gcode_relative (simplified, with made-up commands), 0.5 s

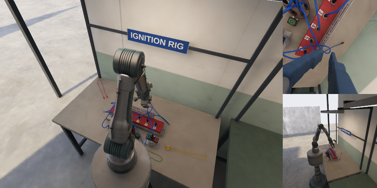R 469 -118 275, 38 -12 -92, 92 -4 39, 20. Base. Camera -318 -124 1179, 70 4 -71, 8 -100 2

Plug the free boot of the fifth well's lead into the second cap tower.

G91 G1 X67.8 Y-7.5 Z-29.4 A17.9 B-6.3 C-8.5 S20.3
